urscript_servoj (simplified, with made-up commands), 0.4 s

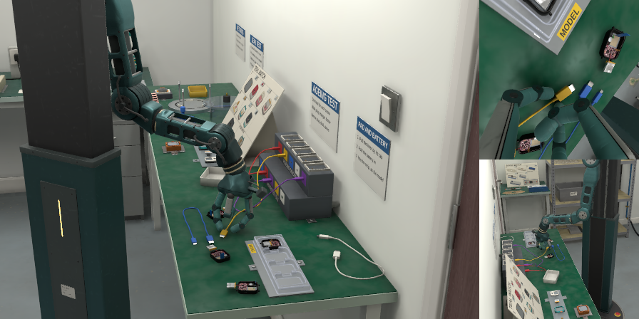R joints 82 1 80 7 -55 138, 91 -328 16, -33 5 -94, -65 72 27, 25, tips 0 -18 147, -18 -11 98, -19 11 152. Torso joints 836. Base. Camera -1230 -1051 775, 83 43 -35, 46 -89 1
servoj([1.4258, 0.0137, 1.3958, 0.1205, -0.9560, 2.4044])
rq_move(213)
set_thumb([0.000, -0.018, 0.147])
set_index([-0.018, -0.011, 0.098])
set_middle([-0.019, 0.011, 0.152])
set_torso([0.836])
set_base([0.000, 0.000, 0.0000])

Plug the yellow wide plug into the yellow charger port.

servoj([1.4261, 0.0152, 1.3889, 0.1212, -0.9541, 2.4041])
rq_move(220)
set_thumb([0.000, -0.019, 0.147])
set_index([-0.019, -0.011, 0.099])
set_middle([-0.011, 0.006, 0.153])
set_base([0.000, 0.000, 0.0001])
